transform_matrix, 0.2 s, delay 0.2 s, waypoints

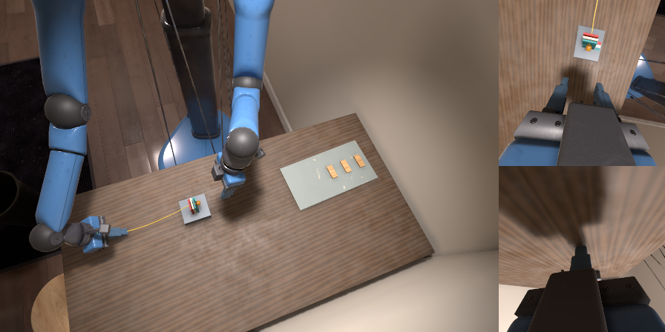R 596 -203 21, -15 47 -87, -95 -30 0, 0. L 491 124 170, 15 -24 -96, -95 -31 -7, 50. Base. Camera 745 151 951, -37 7 -92, 4 100 6
right matrix: 0.260 -0.954 -0.151 0.596 -0.828 -0.301 0.474 -0.203 -0.498 0.002 -0.867 0.021; gripper: 0.000
left matrix: 0.286 -0.947 0.148 0.491 -0.918 -0.315 -0.243 0.124 0.276 -0.067 -0.959 0.170; gripper: 0.050
base: 0.000 0.000 0.000

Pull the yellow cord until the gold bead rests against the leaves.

right matrix: 0.261 -0.954 -0.150 0.596 -0.823 -0.301 0.482 -0.206 -0.504 -0.002 -0.863 0.034; gripper: 0.050
left matrix: 0.286 -0.947 0.148 0.492 -0.918 -0.315 -0.242 0.124 0.276 -0.067 -0.959 0.170
